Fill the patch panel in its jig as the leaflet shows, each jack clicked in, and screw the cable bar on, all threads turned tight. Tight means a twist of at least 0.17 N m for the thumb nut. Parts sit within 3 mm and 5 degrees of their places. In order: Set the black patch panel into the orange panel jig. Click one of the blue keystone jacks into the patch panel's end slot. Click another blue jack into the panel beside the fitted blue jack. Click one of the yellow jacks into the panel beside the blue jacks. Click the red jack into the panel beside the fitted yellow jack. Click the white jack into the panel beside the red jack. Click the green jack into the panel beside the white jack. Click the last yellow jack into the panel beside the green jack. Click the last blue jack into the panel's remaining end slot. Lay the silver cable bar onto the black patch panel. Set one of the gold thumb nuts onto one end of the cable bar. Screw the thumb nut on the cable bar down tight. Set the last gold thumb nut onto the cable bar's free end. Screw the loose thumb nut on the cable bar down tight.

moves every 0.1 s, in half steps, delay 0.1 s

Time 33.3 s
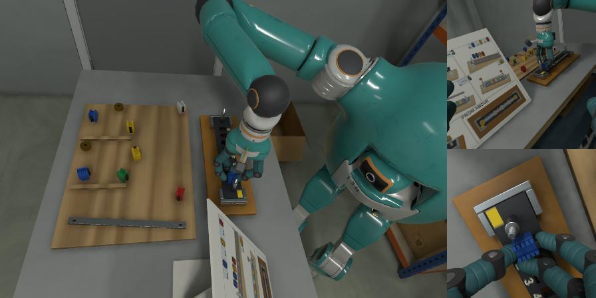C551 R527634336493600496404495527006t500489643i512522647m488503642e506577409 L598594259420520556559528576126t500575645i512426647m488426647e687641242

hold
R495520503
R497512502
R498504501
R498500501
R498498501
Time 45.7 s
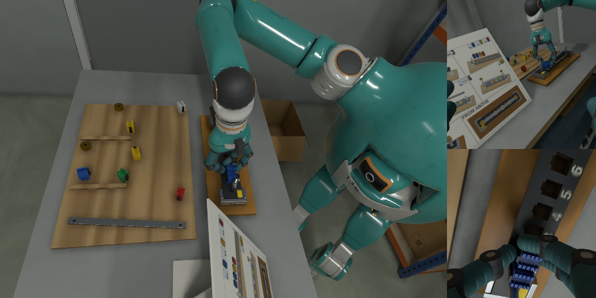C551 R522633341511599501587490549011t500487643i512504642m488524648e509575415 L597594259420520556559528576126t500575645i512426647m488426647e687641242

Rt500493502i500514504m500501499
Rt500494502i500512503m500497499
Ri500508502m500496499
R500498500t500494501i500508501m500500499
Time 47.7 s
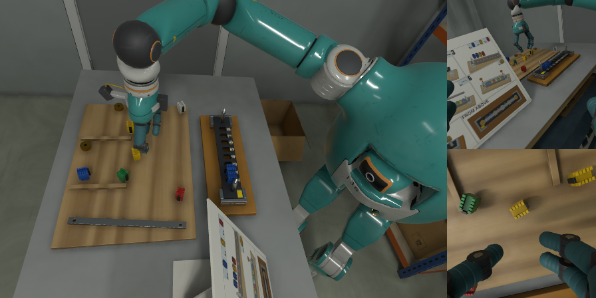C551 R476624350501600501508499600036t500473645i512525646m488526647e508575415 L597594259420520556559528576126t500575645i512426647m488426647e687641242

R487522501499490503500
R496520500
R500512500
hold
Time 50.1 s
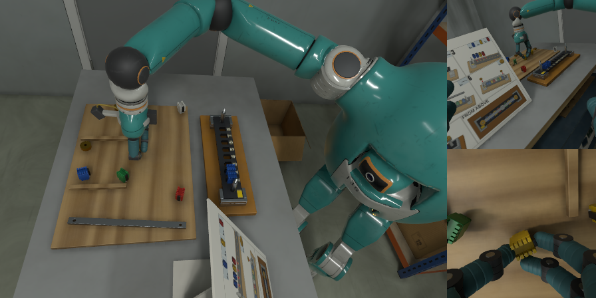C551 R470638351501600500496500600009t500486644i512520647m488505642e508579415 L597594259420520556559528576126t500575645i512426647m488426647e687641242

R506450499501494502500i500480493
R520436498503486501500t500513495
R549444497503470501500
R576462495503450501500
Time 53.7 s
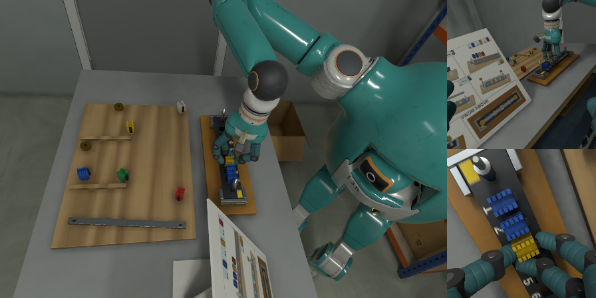C551 R525634348489599497404490526006t500489643i512521646m488501642e512572422 L598594259420520556559528576126t500575645i512426647m488426647e687641242

hold
R496514500
R498504501
R498500501
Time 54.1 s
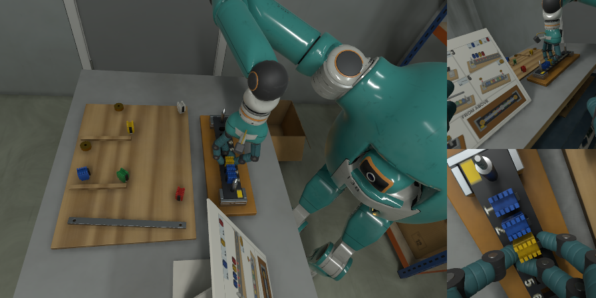C551 R526634348489599496404491526005t500490642i512522647m488502642e513572422 L597594259420520556559528576126t500575645i512426647m488426647e687641242

R497498499502500499500
hold
Rt500509496i500484495
Rt500503499i500495499
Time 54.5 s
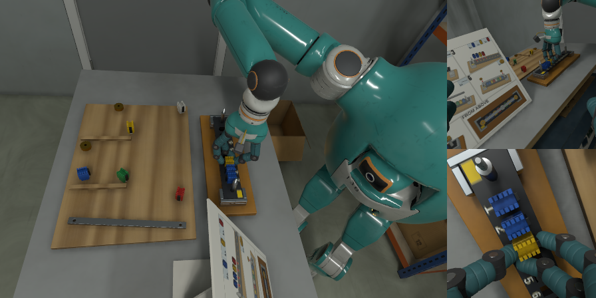C551 R526634348490599497404491526006t500489643i512522648m488502642e512572421 L597594259420520556559528576126t500575645i512426647m488426647e687641242

Rt500499500i500501500m500501500
Rt500498500i500502500m500503500
Rt500497500i500503500m500504501
Rt500496500i500504500m500505501
R500502500t500492501i500504499m500514503
Rt500490502i500500499m500515503
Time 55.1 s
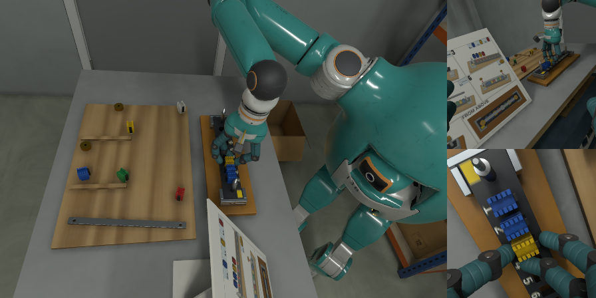C551 R525634348490599497404491526015t500485643i512526648m488506643e512572421 L597594259420520556559528576126t500575645i512426647m488426647e687641242

Rt500493502i500496499m500513503
Rt500494502m500508502
R500498500t500495500i500500499m500508501
R500488500t500496500i500502500
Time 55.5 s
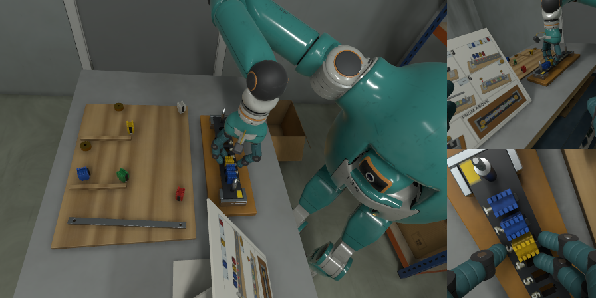C551 R525634348490599497404491526029t500476646i512524647m488520646e512572421 L597594259420520556559528576126t500575645i512426647m488426647e687641242

R500476500
R500464500i500501500
R497458499500498500500m500501500
R489470493502486499500
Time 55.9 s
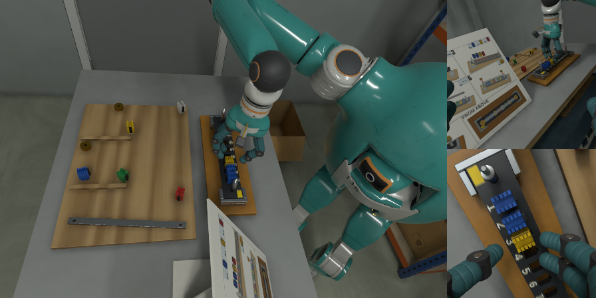C551 R525628348490599497404491526036t500473645i512526647m488525646e513571422 L597594259420520556559528576126t500575645i512426647m488426647e687641242

R478486483502472499500
R462498471502452496500
R447500461502434496500
R438502457504424495500e482516464
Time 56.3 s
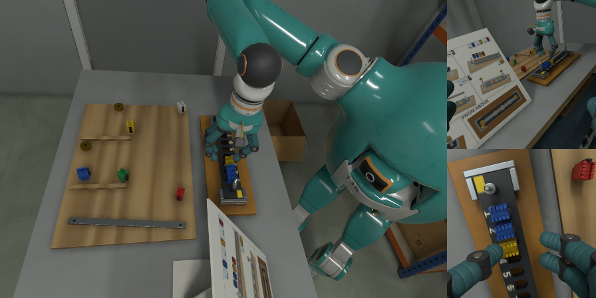C551 R519625343493600496400493498036t500473645i512526647m488525646e511572419 L597594259420520556559528576126t500575645i512426647m488426647e687641242

R435500452505418497500
R434500451506414499500
R435500452506416499500
R441500455506422499500
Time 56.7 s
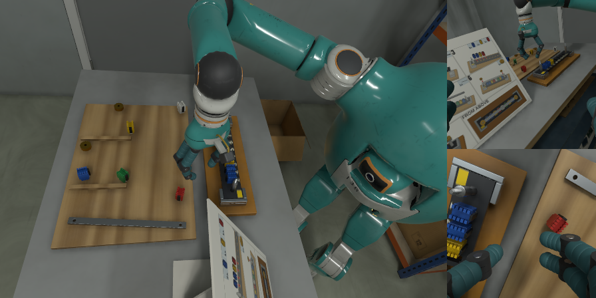C551 R507625334498600497415497448036t500473645i512526647m488525646e507576410 L597594259420520556559528576126t500575645i512426647m488426647e687641242

R450502462504434500500
R466510474503454501500
R480518486501474502500
R493520495501488502500
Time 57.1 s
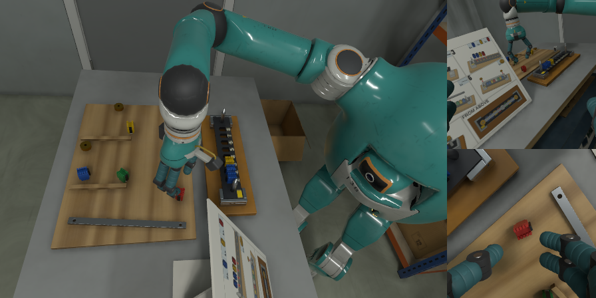C551 R496626326501600500449500414036t500473645i512526647m488525646e503581399 L597594259420521556559528576126t500575645i512426647m488426647e687641242

R499518498
R500510500
hold
hold
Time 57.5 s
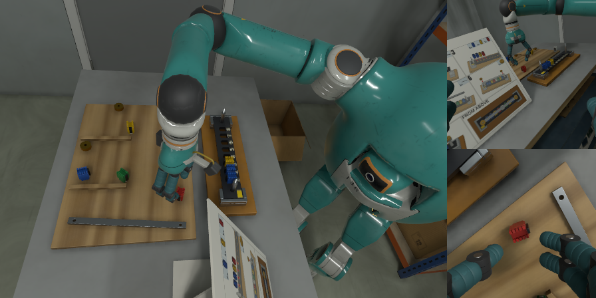C551 R495629326500600500453500412036t500473645i512526647m488525646e503583398 L597594259420520556559528576126t500575645i512426647m488426647e687641242

hold
R503512501
R503522501500502500500
R501520502
R500512500
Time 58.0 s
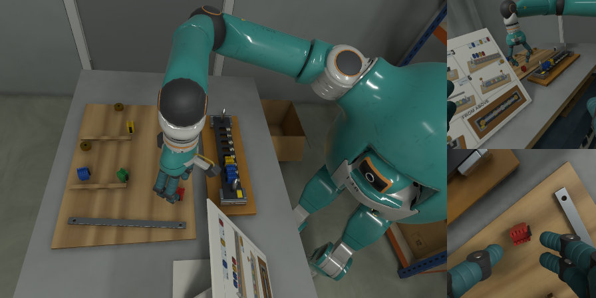C551 R496632326500600500453500412036t500473645i512526647m488525646e503583399 L597594259420520556559528576126t500575645i512426647m488426647e687641242

R500514500e501494506
R500522500t500504500i500496500m500496500e501496506
R500522500t500511500i500488500m500489500e500504504
R500520500t500504499i500496499m500497499e499510503
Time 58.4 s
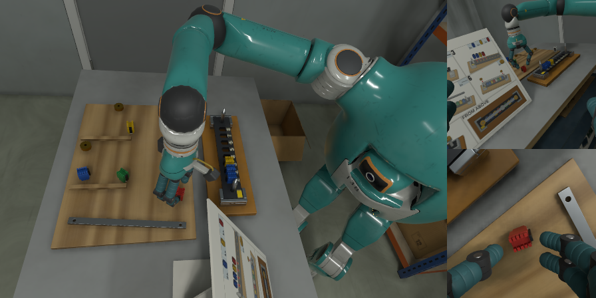C551 R496635326500600500452500412035t500473645i512526647m488525646e503583400 L597594259420520556559528576126t500575645i512426647m488426647e687641242

R500510500t500502500i500498500m500498500
Rt500504500i500495500m500496500
Rt500507498i500494499m500495499
Rt500514495i500489497m500489497
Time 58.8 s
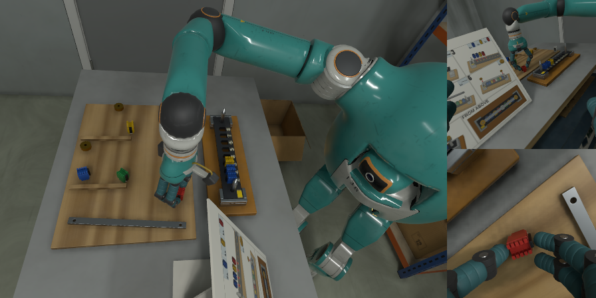C551 R496638326500600500452500412024t500479645i512520646m488520646e503584400 L597594259420520556559528576126t500575645i512426647m488426647e687641242

Rt500500501i500499499m500500501
Rt500505499i500493498m500498500
Rt500510496i500486495m500495498
Rt500517492i500484494m500490495
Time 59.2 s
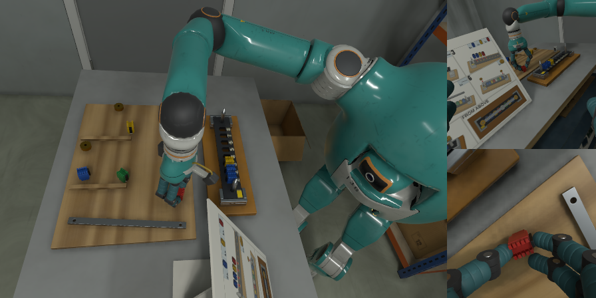C551 R496638326500600500452500412017t500482645i512519647m488514646e503584400 L597594259420520556559528576126t500575645i512426647m488426647e687641242

R500496500t500516493m500491496
R500486500i500483494m500494498
R502470499t500513495i500481493
R504448502497504499500i500480493
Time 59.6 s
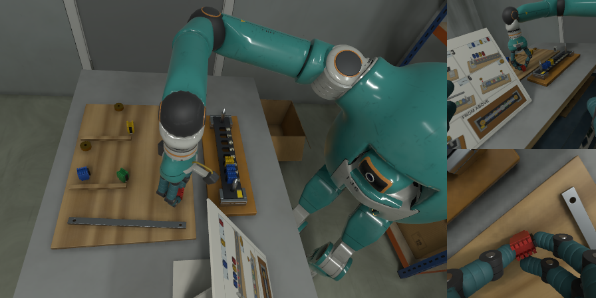C551 R496636326500600500452500412009t500486644i512520647m488505642e503584400 L597594259420520556559528576126t500575645i512426647m488426647e687641242

R507432508497512499500i500479492
R522438522498530501500
R538454538497552502500
R554476552496570500500
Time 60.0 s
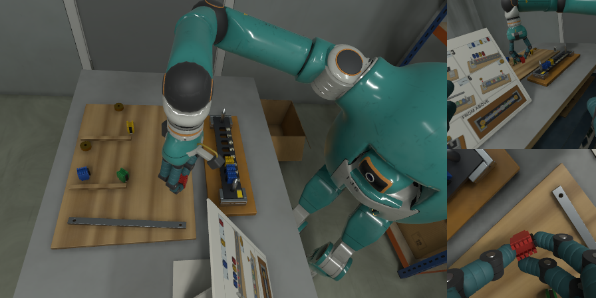C551 R498624328500600499443499418008t500486644i512520647m488504641e504580402 L597594259420520556559528576126t500575645i512426647m488426647e687641242

R563492560494582501500
R567500563494588501500
R565500564495588503500
R563500560497586502500
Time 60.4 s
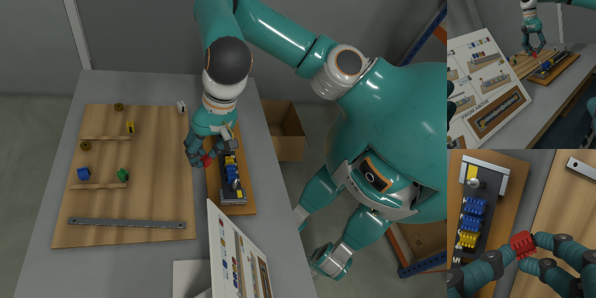C551 R509621339496600496411495455008t500486644i512520647m488504641e510573416 L597594259420520556559528576126t500575645i512426647m488426647e687641242

R557502554497578502500
R542504540499558503500
R527508526498536501500
R513522511500518500500
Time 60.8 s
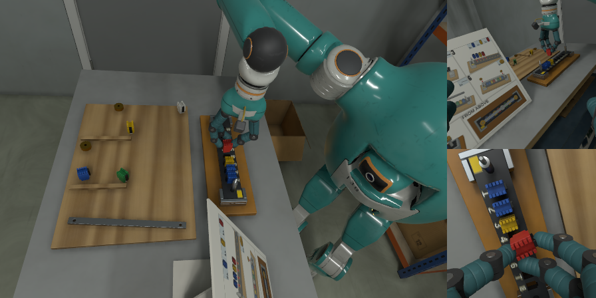C551 R523621352490600498402491517008t500486644i512520647m488504641e517568427 L597594259420520556559528576126t500575645i512426647m488426647e687641242

R505534504
R500534500
R500524500
R500512500
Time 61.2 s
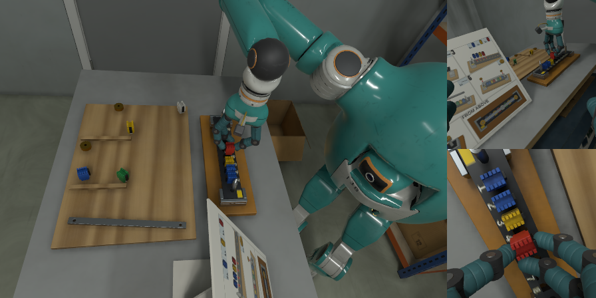C551 R524627353490599499404491525008t500486644i512520647m488504641e517568428 L597594259420520556559528576126t500575645i512426647m488426647e687641242

hold
hold
hold
R500502500t500512496i500478492
R499506498
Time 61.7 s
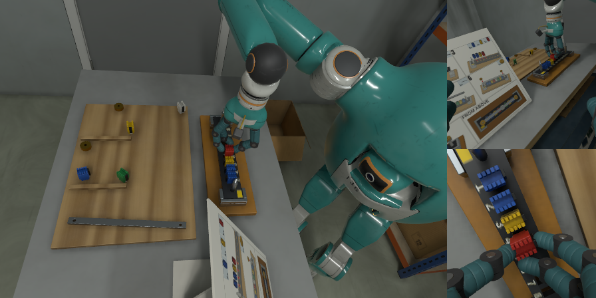C551 R524629353490599499404491525008t500486644i512520647m488504641e517568428 L597594259420520556559528576126t500575645i512426647m488426647e687641242

R499508498
R500508500
R501506502
R500506500
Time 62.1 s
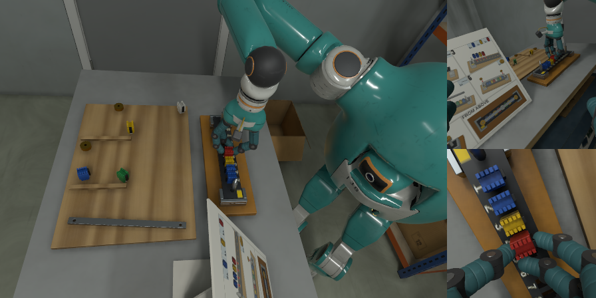C551 R524630353490599499404491525009t500486645i512519647m488504641e517568428 L597594259420520556559528576126t500575645i512426647m488426647e687641242

R500508500
R500512500
R498516501
R498520501
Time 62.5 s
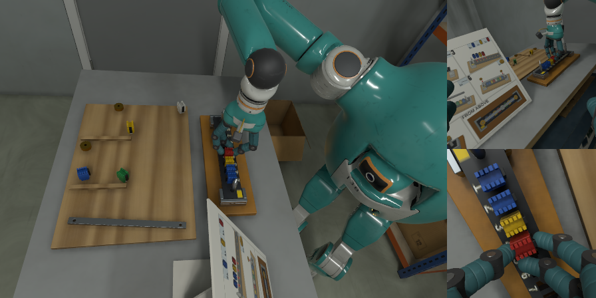C551 R524632353490599498404491525009t500486645i512519647m488504641e517568428 L597594259420520556559528576126t500575645i512426647m488426647e687641242

R498522501
R498526501
R496526500
R497526502t500514494i500481494
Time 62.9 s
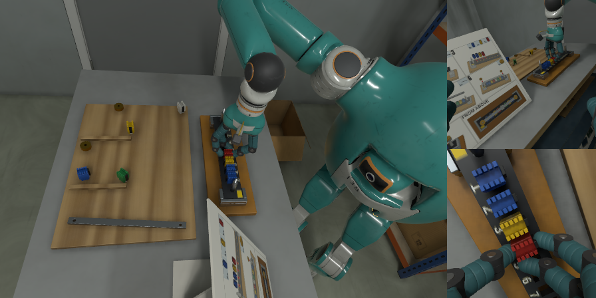C551 R524634353489599498404490525008t500487644i512520647m488504641e517569428 L597594259420520556559528576126t500575645i512426647m488426647e687641242

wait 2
R494522501
hold
R494520501
R496512500
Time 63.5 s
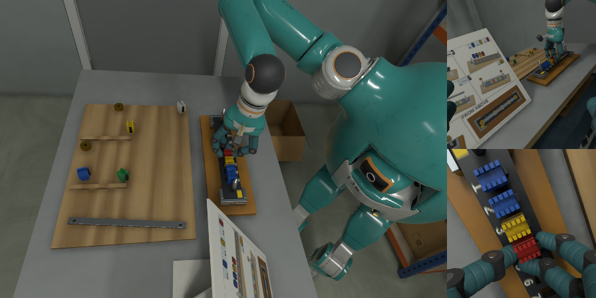C551 R525634353489599498404490525007t500489642i512522647m488504641e517569428 L598594259420520556559528576126t500575645i512426647m488426647e687641242

R497504499
R497500499
R497496499
hold
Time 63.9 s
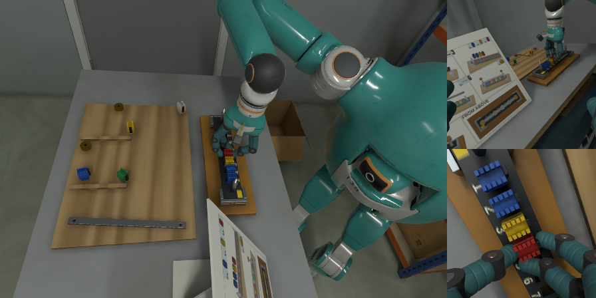C551 R525634353490599498404491525007t500489643i512522648m488504642e516569427 L597594259420520556559528576126t500575645i512426647m488426647e687641242

R497502499t500509496i500484495
Rt500503499i500495499
Rt500499500i500501500m500501500
Rt500498500i500502500m500502500
Rt500497500i500503500m500504501
Rt500496500i500504500m500505501
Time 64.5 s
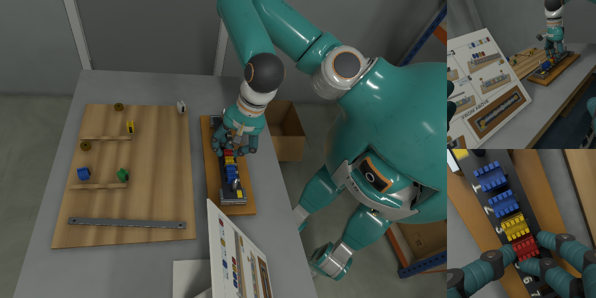C551 R525633353490599498404491525010t500487644i512523648m488505642e516569427 L597594259420520556559528576126t500575645i512426647m488426647e687641242

Rt500492501i500503499m500512503
Rt500491501i500499498m500513503
Rt500494501i500497498m500512503
Rt500497501i500497499
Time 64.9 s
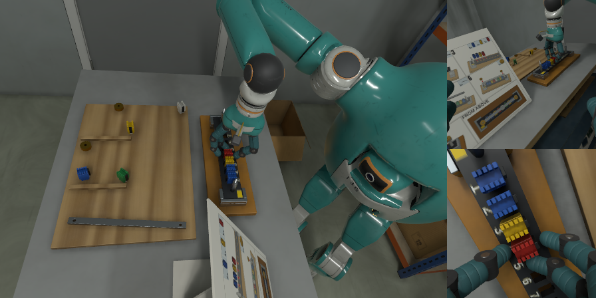C551 R524634353490599498404491525023t500480644i512526648m488514644e516569427 L597594259420520556559528576126t500575645i512426647m488426647e687641242

R501498502t500495501i500502500m500508502
R501488502t500496501i500502500m500506501
R500474500
R500462500
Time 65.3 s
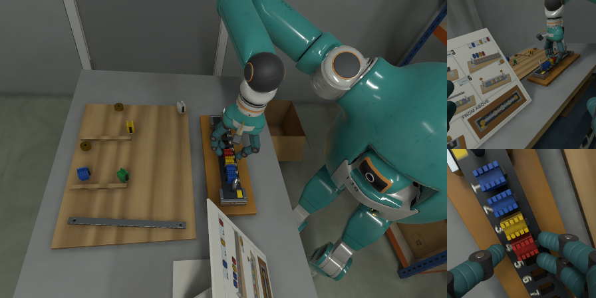C551 R525633353490599498404491525033t500474645i512525647m488524646e517569427 L597594259420520556559528576126t500575645i512426647m488426647e687641242

R498458501500502500500
R488470514499506498500
R475488529501510497500
R456498551502516496500e546478552
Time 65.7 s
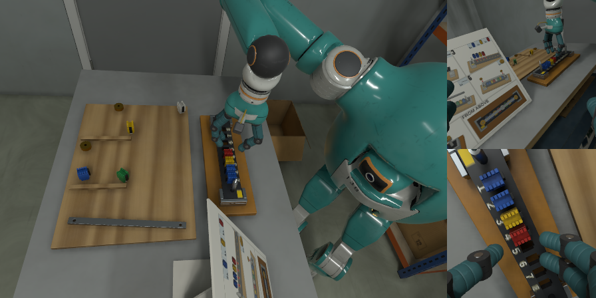C551 R524625354490599498404491526035t500473646i512526647m488526647e519567429 L597594259420520556559528576126t500575645i512426647m488426647e687641242

R438500569500522496500
R429500581499526494500
R426502587501526495500
R424502588501526495500e551484535
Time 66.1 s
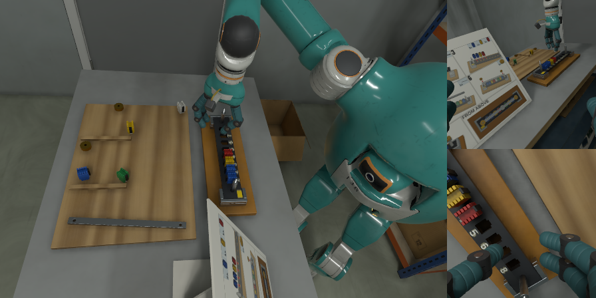C551 R512625368494600499409495541035t500473646i512526647m488526647e531561441 L597594259420520556559528576126t500575645i512426647m488426647e687641242

R424500588500528496500
R432500582500526496500
R441502569500520496500
R460510547501514497500
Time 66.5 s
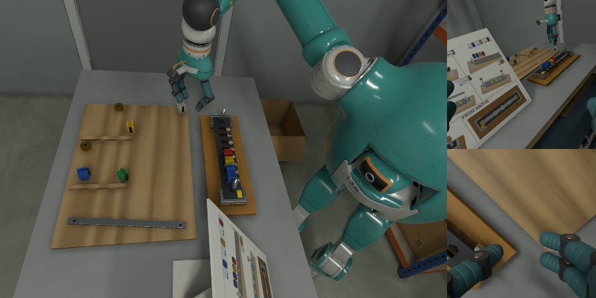C551 R498624384498600500417499556036t500473646i512526647m488526647e541558447 L597594259420520556559528576126t500575645i512426647m488426647e687641242

R479520524502508499500
R492522510
R498518501
R502512499
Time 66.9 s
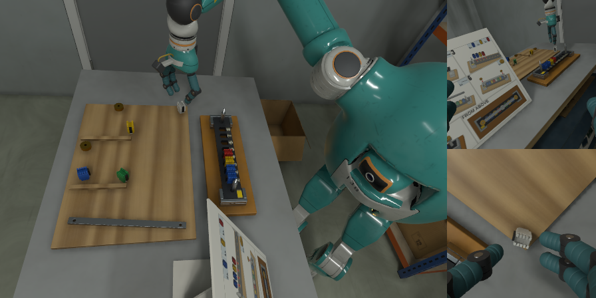C551 R490628393500600500423500564036t500473646i512526647m488526647e541557447 L597594259420520556559528576126t500575645i512426647m488426647e687641242

hold
R500500500
hold
hold
R499508498500502500500
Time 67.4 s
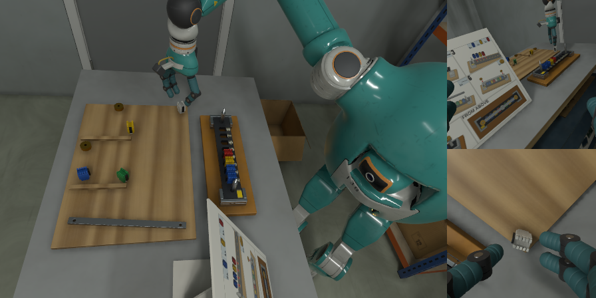C551 R490629393500600500423500564036t500473646i512526647m488526647e541557446 L597594259420520556559528576126t500575645i512426647m488426647e687641242

R498518497
R498516497498502501500
R499510498
R500514500
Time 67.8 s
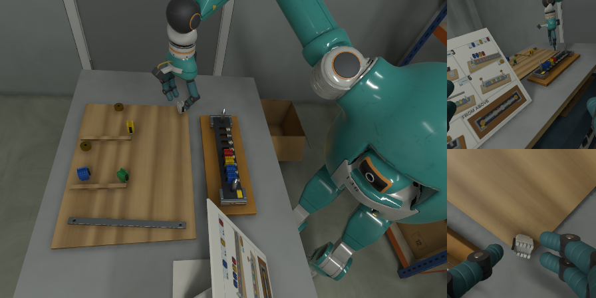C551 R490632393500600500424500565036t500473646i512526647m488526647e540557446 L597594259420520556559528576126t500575645i512426647m488426647e687641242

R500522500t500504500i500496500m500496500
R500524500t500511500i500489500m500489500
R500518500t500505498i500497499m500497499
R501510502t500502500i500498500m500498500
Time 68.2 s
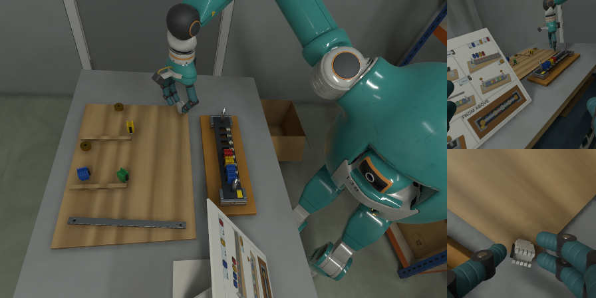C551 R490636393500600499424500565024t500479646i512520647m488520647e539558446 L597594259420520556559528576126t500575645i512426647m488426647e687641242

Rt500502500i500498500m500498500
Rt500508498i500493499m500493499
Rt500515495i500488497m500488497
Rt500500501i500499500m500499500
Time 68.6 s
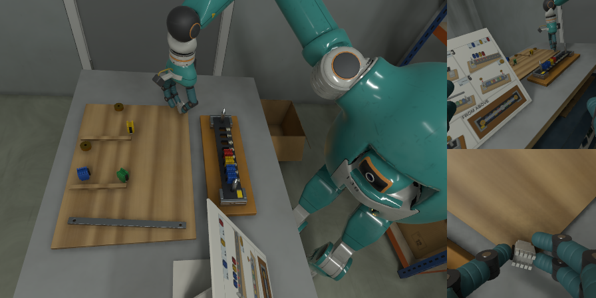C551 R490637393500600499424500565018t500483645i512517646m488519646e539558445 L597594259420520556559528576126t500575645i512426647m488426647e687641242

Rt500504499i500498499m500494498
Rt500510496i500496498m500488495
Rt500516492i500491496m500485494
R500496500t500515493
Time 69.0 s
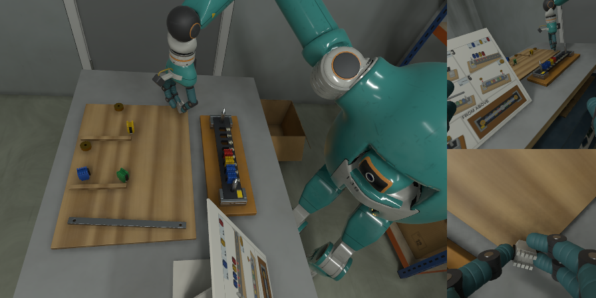C551 R490637393500600499424500565014t500484644i512511644m488519646e539558445 L597594259420520556559528576126t500575645i512426647m488426647e687641242

R500486500t500514494i500494498m500483494e502506503
R501472497500502500500m500482494
R504450495502510499500t500512495
R511436487503522501500t500511496m500480493
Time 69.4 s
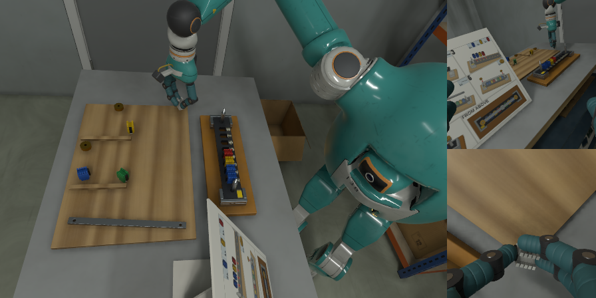C551 R490633393500600500425500566008t500487643i512504641m488521647e540558446 L597594259420520556559528576126t500575645i512426647m488426647e687641242

R523448472503544501500
R536470458503564501500
R544488449503578501500e481502488
R548496447504588500500t500513495m500480493
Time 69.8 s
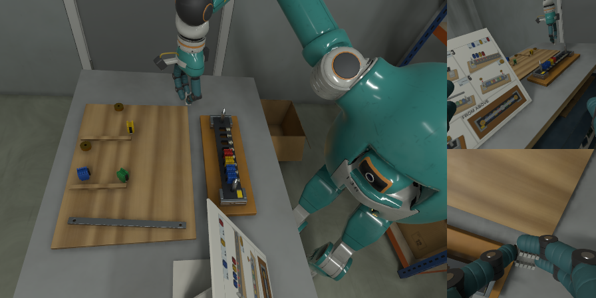C551 R496623386499600502454498589009t500487644i512504641m488520647e540556445 L597594259420520556559528576126t500575645i512426647m488426647e687641242

R548498444503592498500
R550500443503594498500
R550502443502594496500i500499500m500478492
R549502446502592496500
